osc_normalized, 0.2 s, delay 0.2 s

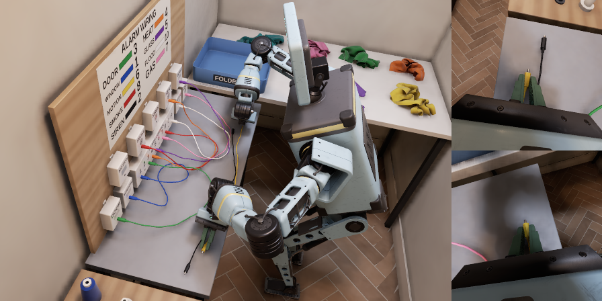R 386 -270 816, 0 -65 -76, -100 0 0, 11. L 386 463 816, 7 65 -76, 99 -11 0, 11. Base. Camera 248 1186 1975, 11 -72 -69, -97 -22 9

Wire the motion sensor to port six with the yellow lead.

[0.026, 0.082, 0.127, -0.001, -0.002, 0.063, 1.00, 0.033, -0.024, 0.134, -0.004, -0.004, -0.051, 1.00, 0.000, 0.000, 0.000]
